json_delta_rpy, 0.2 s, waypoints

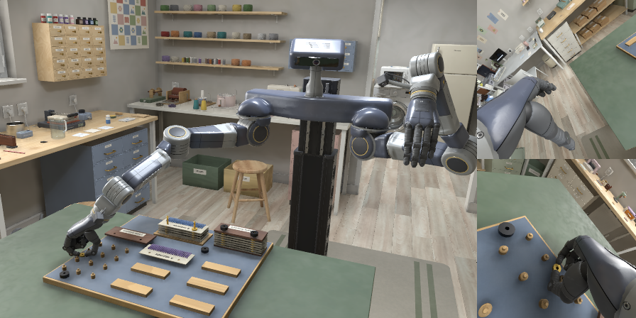R 651 -539 835, 1 0 -100, 36 -93 0, 4, tips 18 33 106, 19 60 107, 6 43 68, -10 40 61, -21 39 55. L 442 323 1212, 0 0 -100, -100 0 0, 96, tips 15 12 123, 21 -106 124, 4 -106 125, -13 -107 122, -28 -104 102. Base. Camera 1509 271 1482, -90 -34 -29, -36 93 3

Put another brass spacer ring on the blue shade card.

{"right": {"position": {"x": 0.2, "y": 1.2, "z": -1.6}, "rotation": {"roll": 0.2, "pitch": 0.2, "yaw": 0.1}, "grip": 0.00, "thumb": {"thumb_x": 0.9, "thumb_y": 10.6, "thumb_z": -5.3}, "index": {"index_x": 1.8, "index_y": -11.0, "index_z": -5.4}, "middle": {"middle_x": 0.0, "middle_y": 0.0, "middle_z": -2.0}, "ring": {"ring_x": 0.0, "ring_y": 0.1, "ring_z": -2.2}, "little": {"little_x": 0.1, "little_y": 0.0, "little_z": -1.5}}, "left": {"position": {"x": 0.3, "y": -0.5, "z": 0.0}}}
